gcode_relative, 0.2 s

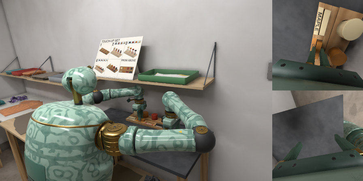R 443 -309 92, 0 0 -100, -100 0 0, 110. L 637 48 40, 1 1 -100, 100 0 1, 15. Base. Camera -309 -704 613, 74 61 -28, 61 -79 -9

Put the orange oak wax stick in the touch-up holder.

T2 G91 G1 X0.1 Y-0.3 Z-4.9 A0.0 B0.0 C0.0 S7.7
